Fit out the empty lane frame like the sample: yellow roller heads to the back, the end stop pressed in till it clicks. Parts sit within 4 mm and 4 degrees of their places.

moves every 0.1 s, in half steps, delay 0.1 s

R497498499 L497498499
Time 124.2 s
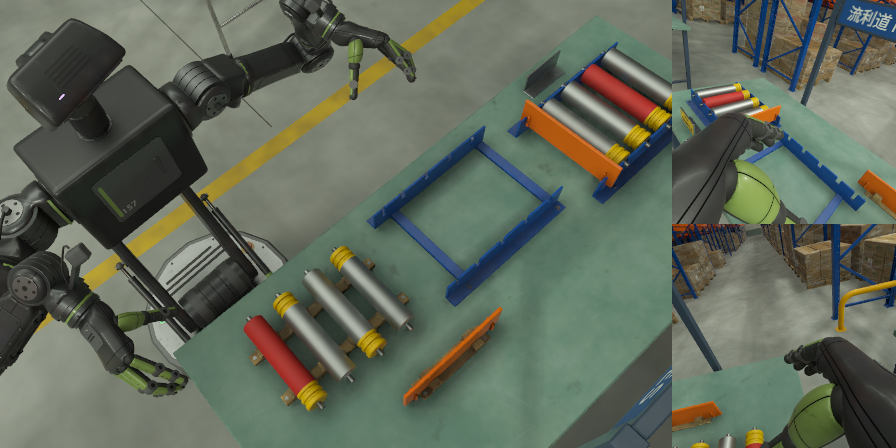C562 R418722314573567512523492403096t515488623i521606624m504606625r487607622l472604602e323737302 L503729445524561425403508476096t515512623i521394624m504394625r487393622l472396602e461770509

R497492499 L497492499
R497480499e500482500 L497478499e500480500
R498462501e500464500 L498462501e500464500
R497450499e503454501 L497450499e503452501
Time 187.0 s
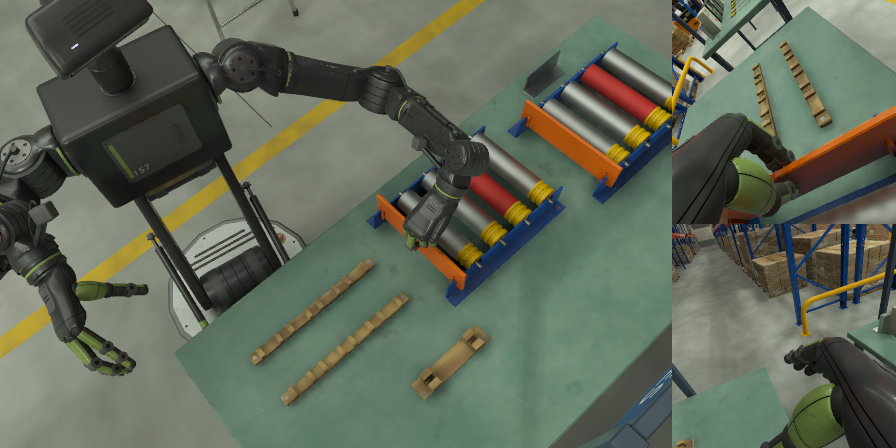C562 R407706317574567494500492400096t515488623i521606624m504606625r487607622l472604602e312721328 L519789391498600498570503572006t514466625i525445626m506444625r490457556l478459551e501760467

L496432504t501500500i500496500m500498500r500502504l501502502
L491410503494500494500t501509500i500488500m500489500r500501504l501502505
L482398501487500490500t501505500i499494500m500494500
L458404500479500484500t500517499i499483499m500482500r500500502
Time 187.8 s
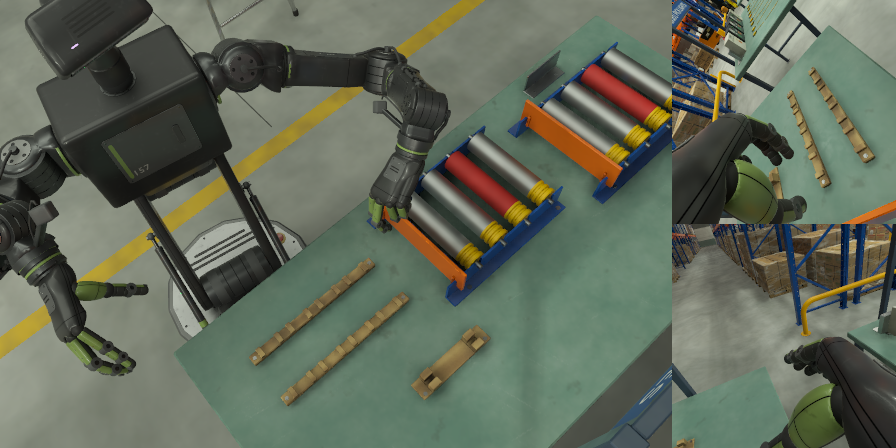C562 R407706317574567494500492400096t515488623i521606624m504606625r487607622l472604602e312721328 L501758387517595474571507571056t515488625i524418626m506417626r490459563l478461557e503754475

L421500488483500489500i500481499r500500502l501500502
L445500492489500494500t500509499
L466498494r500501501
L484498498r500501501
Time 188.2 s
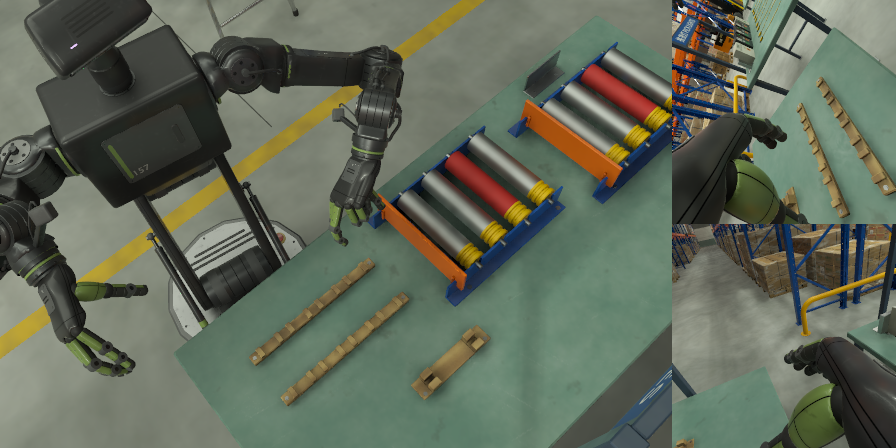C562 R407706317574567494500492400096t515488623i521606624m504606625r487607622l472604602e312721328 L489758384523591466571508570093t515507624i524399625m506399625r490459565l479461559e501756477

hold
hold
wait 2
L499500501
hold
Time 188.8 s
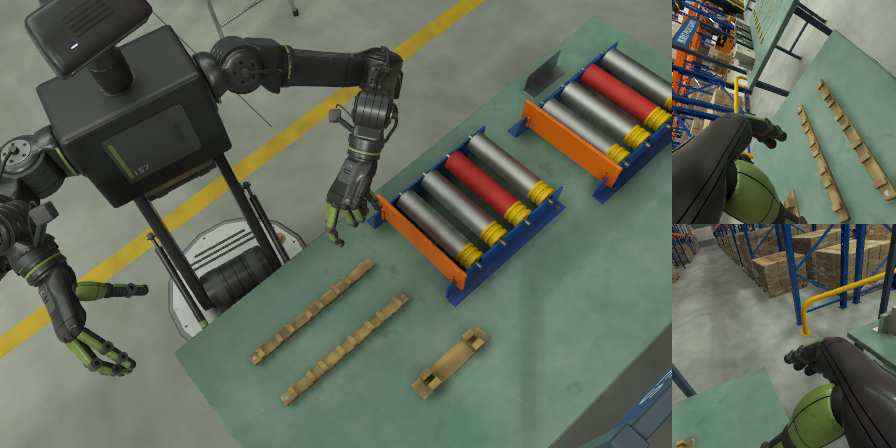C562 R407706317574567494500492400096t515488623i521606624m504606625r487607622l472604602e312721328 L488758384523591466571509570094t515507624i524399625m506399625r490459566l479461559e501756477

hold
hold
hold
hold
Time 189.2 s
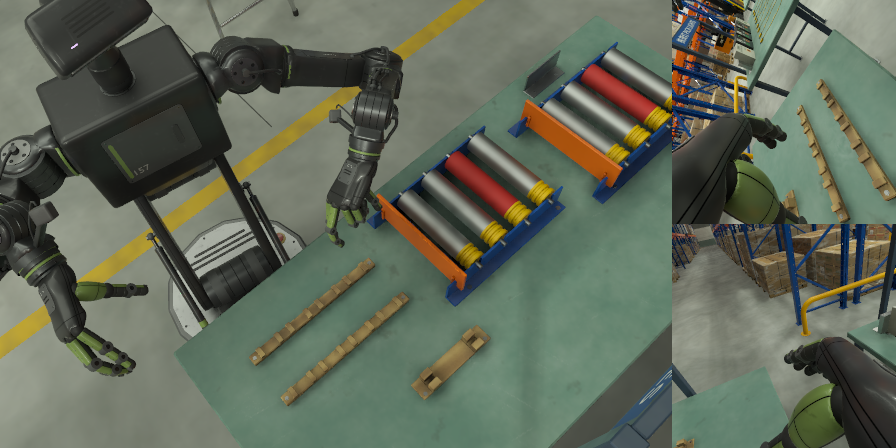C562 R407706317574567494500492400096t515488623i521606624m504606625r487607622l472604602e312721328 L488758384523591466571509570094t515507624i524399625m506399625r490459566l479461559e501756477

hold
hold
hold
hold
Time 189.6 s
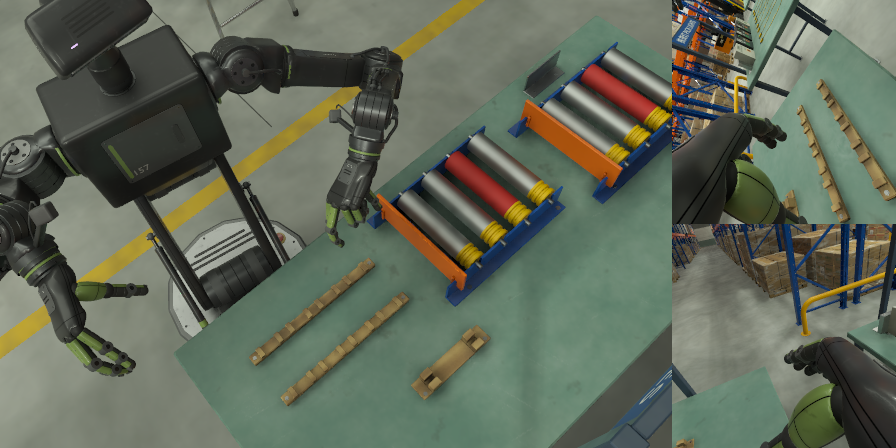C562 R407706317574567494500492400096t515488623i521606624m504606625r487607622l472604602e312721328 L488758384522591466571509570094t515507624i524399625m506399625r490459566l479461559e501757477

done
